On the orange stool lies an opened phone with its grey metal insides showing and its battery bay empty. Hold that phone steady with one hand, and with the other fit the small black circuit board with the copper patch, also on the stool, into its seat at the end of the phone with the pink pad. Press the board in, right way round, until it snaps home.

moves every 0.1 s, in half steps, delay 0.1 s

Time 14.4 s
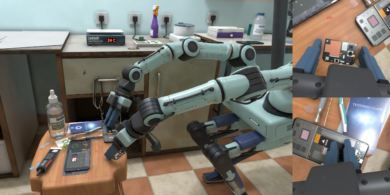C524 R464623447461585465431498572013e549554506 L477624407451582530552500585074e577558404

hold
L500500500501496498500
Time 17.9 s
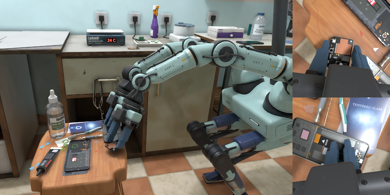C524 R464623447461585465431498572013e549554506 L475619410460583462430500572045e567542443

L477508584498574503500
L479516569498562503500
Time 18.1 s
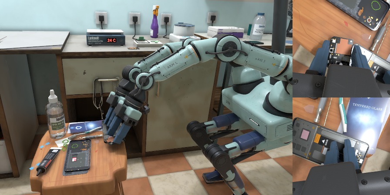C524 R464623447461585465431498572013e549554506 L474618415454583469444500583045e569537442

L486516545499542502500
L493512524
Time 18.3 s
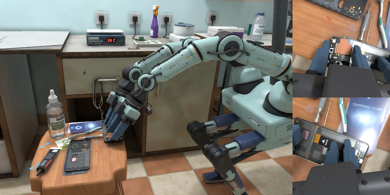C524 R464623447461585465431498572013e549554506 L472619423447582481467500594045e569536440

L497506510
hold
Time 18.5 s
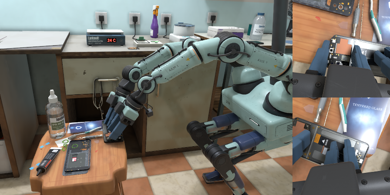C524 R464623447461585465431498572013e549554506 L471620426445582485474501597045e569537438

hold
hold
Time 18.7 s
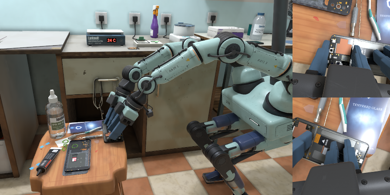C524 R464623447461585465431498572013e549554506 L471621427445582486476500597045e569537438

L497506501502498501500
L496510502
L496512502
